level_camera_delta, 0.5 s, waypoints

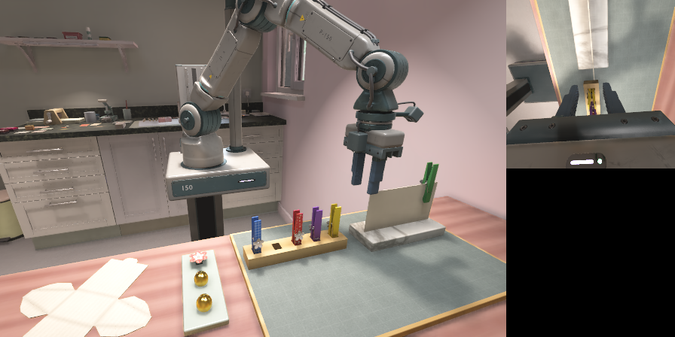R 236 207 480, 0 100 0, 28 0 -96, 40. Base. Camera 363, 0 33 94, 100 1 0

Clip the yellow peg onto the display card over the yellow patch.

R438520485500500500500 B500500500
